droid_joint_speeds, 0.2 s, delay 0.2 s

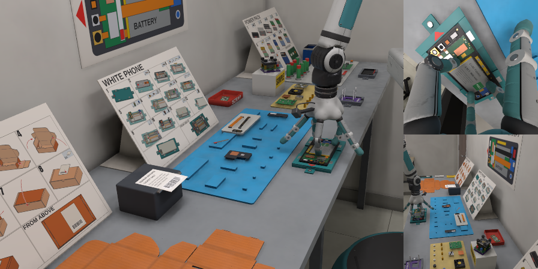R joints -28 26 134 0 20 137, 383 172 32, 0 0 -100, -33 -95 0, 71, tips 0 -46 147, 107 -35 134, 24 34 147, -25 34 147, -108 -36 133. Torso joints 705. Base. Camera 519 1361 576, 16 -90 -39, -99 -15 -6

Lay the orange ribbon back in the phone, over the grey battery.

[-0.01, -0.11, 0.02, 0.00, 0.09, 0.01, 0.55, 0.000, 0.014, -0.004, 0.000, 0.000, 0.000, -0.025, -0.030, -0.005, 0.025, -0.036, -0.006, 0.012, 0.003, 0.005, 0.000, 0.000, 0.000, 0.00]
